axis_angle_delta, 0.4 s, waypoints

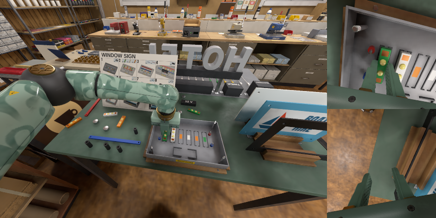R 275 -500 142, 1 0 -100, 93 36 1, 40. L 467 -9 21, 1 0 -100, -14 -99 0, 17. Base. Head 0 44. Camera 179 0 447, 72 0 -69, 0 -100 0

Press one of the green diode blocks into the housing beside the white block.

right position: 0.2 0.1 0.0; rotation: 0.93 0.07 -0.36 0.1
left position: 0.0 0.1 -0.2; rotation: 0.77 0.60 -0.20 0.3; gripper: 3.2
base: 0.0 0.0 0.0
